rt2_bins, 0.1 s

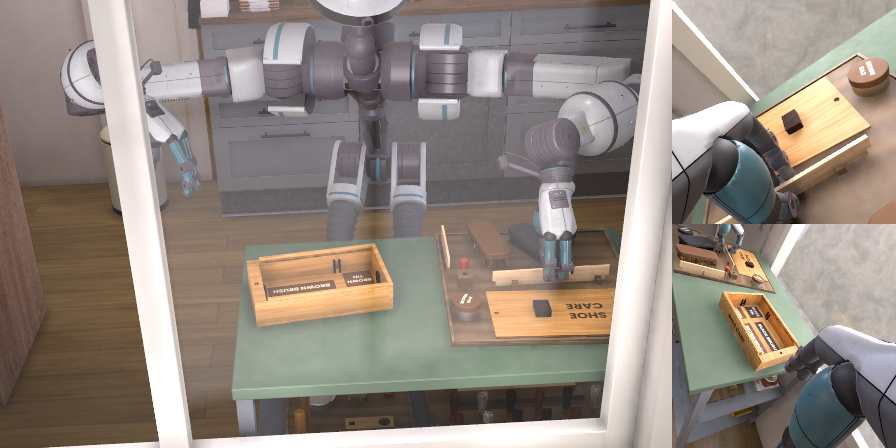R 661 -330 206, 0 0 -100, 58 82 0, 119, tips 21 -14 152, 30 130 154, 6 130 155. L 688 437 41, 1 1 -100, -98 -21 -1, 14, tips 22 -40 153, 30 -75 155, 6 -75 154. Camera 2318 293 1002, -87 -15 -47, -15 99 -4

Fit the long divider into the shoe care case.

0 128 128 128 128 128 128 0 128 128 128 128 128 128 128 128 128 128 128 128 128 128 128 241 128 128 128 128 129 128 128 129 128
